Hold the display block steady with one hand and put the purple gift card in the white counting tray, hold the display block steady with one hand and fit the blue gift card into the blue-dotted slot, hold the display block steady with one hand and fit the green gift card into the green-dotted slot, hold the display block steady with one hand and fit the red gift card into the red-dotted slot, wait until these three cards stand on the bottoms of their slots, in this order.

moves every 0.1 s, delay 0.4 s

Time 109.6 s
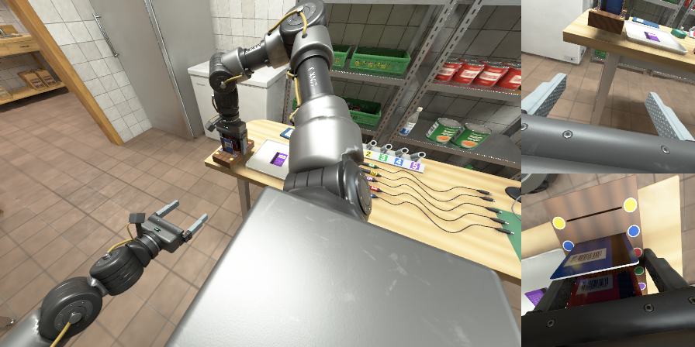C545 R475611399501600499416501554088e527516377 L445618326542525587590500457106e390598208

R509502529501502500500
R506507520501502500500
R504514511
R502517504
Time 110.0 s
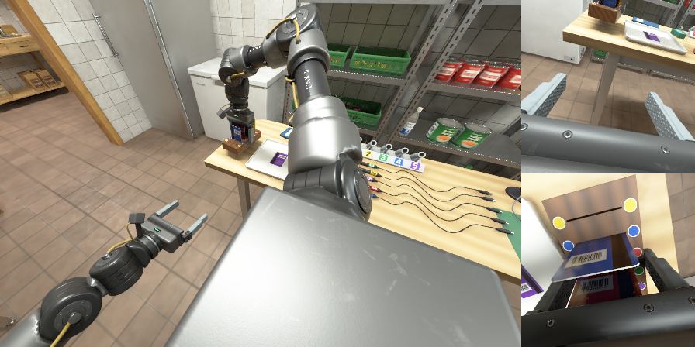C545 R480611416500600499418501558088e524518378 L445618326542525587590500456106e390598208

R500514501
R499507500
R500502499
hold
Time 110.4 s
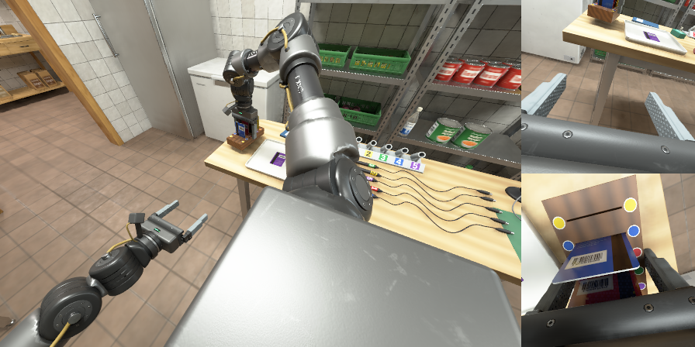C545 R484616426500600500420500560088e520523379 L445618326542525587590500456106e390597208

hold
hold
R500500500500500500521
hold
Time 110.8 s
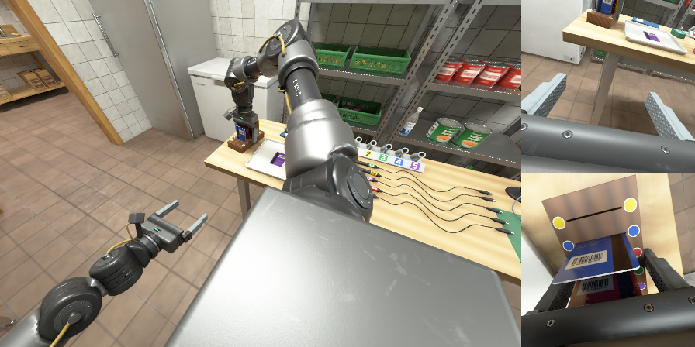C545 R483619426500600500420500560088e519524380 L445618326542525587590500456106e390597208

hold
hold
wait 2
R500493499
R500482499
